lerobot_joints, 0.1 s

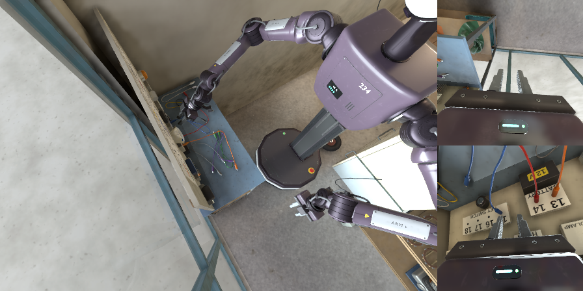R joints 32 55 -47 81 -23 -31 92, 653 -391 149, 71 -10 -70, 27 95 13, 30. L joints 57 73 -80 123 -63 -32 131, 407 269 165, 30 0 -96, 0 100 0, 30. Torso joints 858. Base. Camera 677 137 1125, -12 -29 -95, -87 50 -4
{"right_j1.pos": 32.2, "right_j2.pos": 55.4, "right_j3.pos": -47.3, "right_j4.pos": 80.9, "right_j5.pos": -23.0, "right_j6.pos": -31.0, "right_j7.pos": 92.4, "right_grip.pos": 27, "left_j1.pos": 57.2, "left_j2.pos": 72.8, "left_j3.pos": -80.2, "left_j4.pos": 123.4, "left_j5.pos": -62.8, "left_j6.pos": -31.8, "left_j7.pos": 131.4, "left_grip.pos": 27, "t1.pos": 858.5, "forward.pos": 0.0, "left.pos": 0.0, "turn_left.pos": 0.0}

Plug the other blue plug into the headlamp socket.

{"right_j1.pos": 25.8, "right_j2.pos": 50.4, "right_j3.pos": -38.1, "right_j4.pos": 75.5, "right_j5.pos": -20.5, "right_j6.pos": -38.7, "right_j7.pos": 86.6, "right_grip.pos": 27, "left_j1.pos": 57.2, "left_j2.pos": 72.8, "left_j3.pos": -80.2, "left_j4.pos": 123.4, "left_j5.pos": -62.8, "left_j6.pos": -31.8, "left_j7.pos": 131.4, "left_grip.pos": 27, "t1.pos": 858.5, "forward.pos": 0.1, "left.pos": 0.0, "turn_left.pos": 0.0}
